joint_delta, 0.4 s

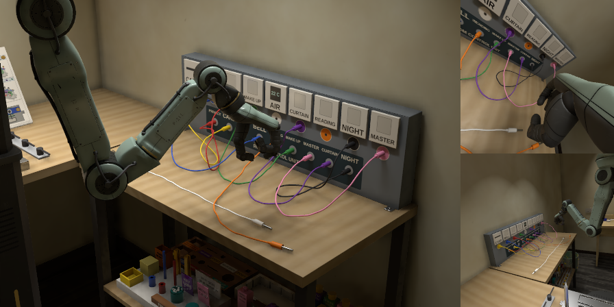R joints 23 7 128 -6 -98 -7, 515 -200 970, -5 -14 -99, 93 -37 0, 12, tips 22 34 129, 23 79 131, 8 52 90, -13 49 80. Torso joints 666. Camera -502 -1263 1620, 60 70 -39, 76 -66 0

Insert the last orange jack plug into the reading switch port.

R653443472655613150501t500499501i500500500m500500500r500500500
